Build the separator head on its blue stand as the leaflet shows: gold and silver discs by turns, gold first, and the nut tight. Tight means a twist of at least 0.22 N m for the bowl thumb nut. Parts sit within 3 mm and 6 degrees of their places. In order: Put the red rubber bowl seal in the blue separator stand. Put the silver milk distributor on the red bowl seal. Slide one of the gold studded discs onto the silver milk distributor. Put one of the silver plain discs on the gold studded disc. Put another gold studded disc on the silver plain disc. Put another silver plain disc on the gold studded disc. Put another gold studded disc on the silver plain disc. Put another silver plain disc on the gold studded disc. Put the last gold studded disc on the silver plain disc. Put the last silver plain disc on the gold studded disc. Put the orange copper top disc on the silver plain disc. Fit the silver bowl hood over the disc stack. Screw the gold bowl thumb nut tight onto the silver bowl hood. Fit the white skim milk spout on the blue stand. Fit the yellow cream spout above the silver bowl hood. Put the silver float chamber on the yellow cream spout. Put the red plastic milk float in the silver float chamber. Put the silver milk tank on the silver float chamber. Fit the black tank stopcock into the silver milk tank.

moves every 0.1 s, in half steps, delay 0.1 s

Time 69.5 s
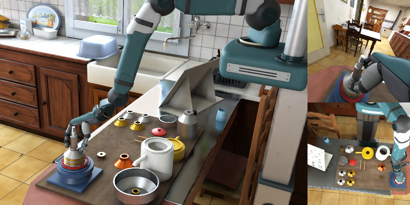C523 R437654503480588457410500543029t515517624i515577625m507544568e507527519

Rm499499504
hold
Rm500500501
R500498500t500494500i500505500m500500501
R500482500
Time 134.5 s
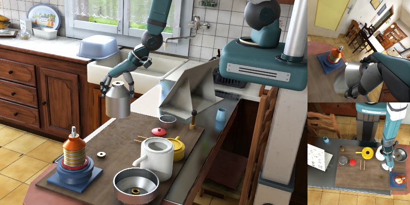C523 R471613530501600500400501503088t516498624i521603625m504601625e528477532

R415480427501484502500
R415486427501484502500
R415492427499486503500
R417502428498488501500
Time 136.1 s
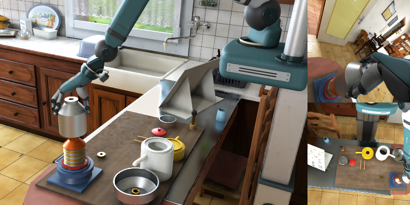C523 R437621501500600500401500485088t514498625i521603625m504601626e516495518

R502576499
R501576502
R501574502
R501568502
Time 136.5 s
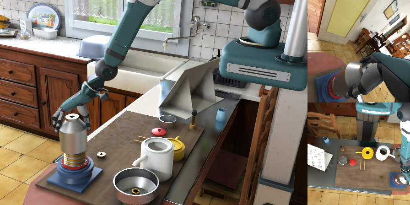C523 R437637501500600500401500485088t514498625i521603625m504601626e511507517

R503560501t502525500
R500542500
R500526500
R500512500
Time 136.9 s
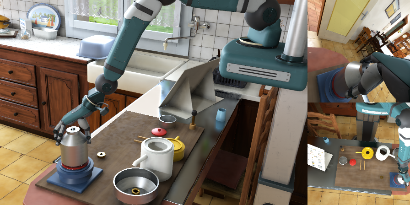C523 R437648501500600500401500485088t515497624i521602625m504600626e508518516

R498506501
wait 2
R500500500t500520501i500491502m500493500
Rt500507501i500497501m500497500
Rt500499500i500501500m500501500
Rt500497500i500502499m500503500
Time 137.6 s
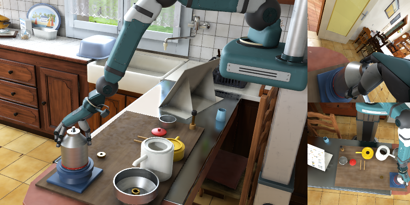C523 R438649501500600500401500485091t515496624i521604625m504601626e508520516

Rt500496500m500504500
Rt500492499i500502500m500504500
Rt500492498i500503499m500503500
Rt500495499i500504499
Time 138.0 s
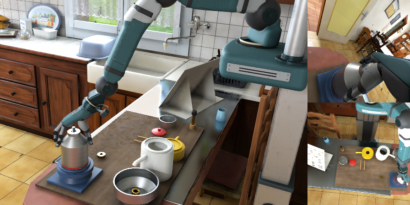C523 R437649501500600500401500485096t515488623i521604625m504605626e508520516

Rt500499500i500502500
Rm500501499
hold
hold
R500486500
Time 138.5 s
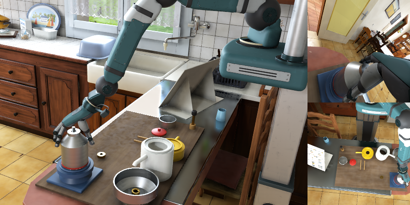C523 R438649501500600500401500485096t515487623i521606624m504606625e508520516

R500472500
R498452501
R501436502
R500426500
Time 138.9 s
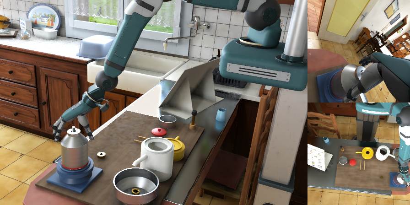C523 R437642501500600500401500485096t515487623i521606624m504606625e509515516

R500430500
R500444500
R500460500
R500480500
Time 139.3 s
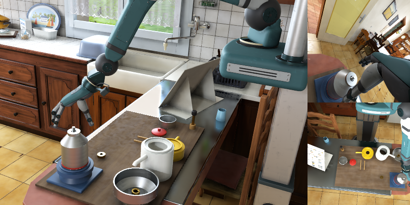C523 R437629501500600500401500485096t515487623i521606624m504606625e512504517

hold
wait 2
Rm500499500
Ri498500500m500485500
Ri496500500m500453485
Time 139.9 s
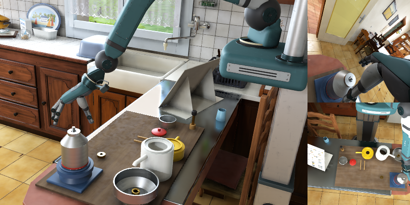C523 R437628501500600500401500485096t515487623i521606624m504606625e513502517

Ri495500500m501444465
Rm502456453
Ri498499500m502480463
Rm501494481
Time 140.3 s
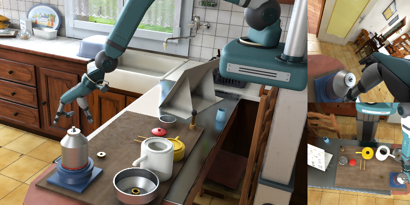C523 R437628501500600500401500485074t515487623i516606624m505547586e513502517

Rm501498493
hold
Rm500500499
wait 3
R505484509500502500500t500509502i500485502
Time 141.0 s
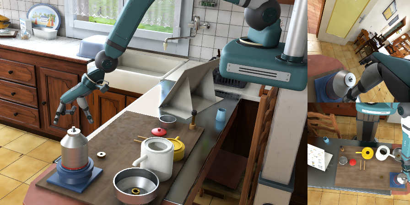C523 R437628501500600500401500485072t515487623i516605624m506544574e513502517

R511470522500504500500t500512502i500482502
R525472549500508500500t500512501
R538490576500512500500t500511500i500489500
R545514592500516500500t500509500i500497500
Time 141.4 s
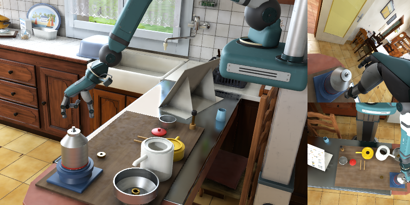C523 R441623508500600500401500489051t515500625i516588626m506544574e515497519

R546534594500518500500t500510500i500496500
R541560586499516498500t500503500i500497500
R535582573499514498500t500508500i500489499m500500498
R527600556500510500500t500499500i500499500m500499500
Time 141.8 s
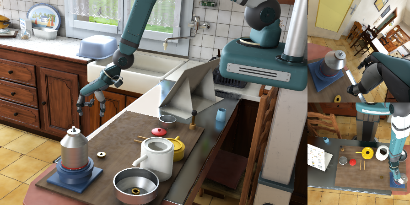C523 R450632525500600500400500500040t515508625i516583626m506544574e514497528

R521606544500508500500t500510499i500492499m500500499
R515610533500506500500t500500499i500505500m500500501
R511612526500504500500
R509610520501504502500t500496500
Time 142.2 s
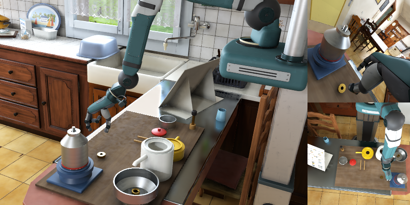C523 R453654533501600500400501506032t515514624i516578625m506543574e508514534

R508604518
R506582513501502502500
R505558509
R504528505
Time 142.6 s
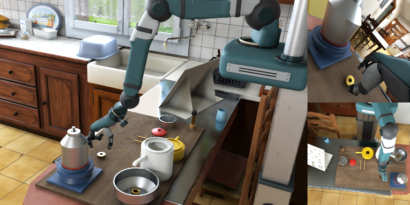C523 R455673536500600500400500508037t515510624i516582625m506544574e506534536

R503510501
hold
hold
R500512500t500513500i500488500
R500524500
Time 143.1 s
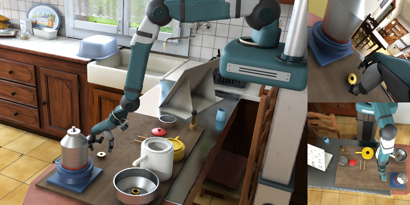C523 R455676537500600500400500508037t515511624i516582625m506544574e506538536

R501532502t500513500i500488500
R500528500t500510500i500488500
R502518499t500509500i500488500
Rt500499500i500499500
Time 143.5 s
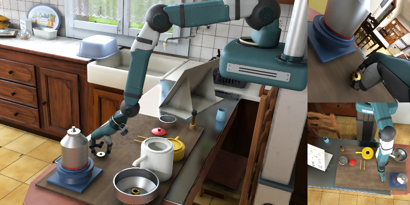C523 R455682537500600500400500508017t515524625i515569626m506543574e507544536

Rt501504498i501495498m500500499
R503504501t501509497i502491496m500500497
Rt501511497i501488496
Rt501513497i501487497m500500497
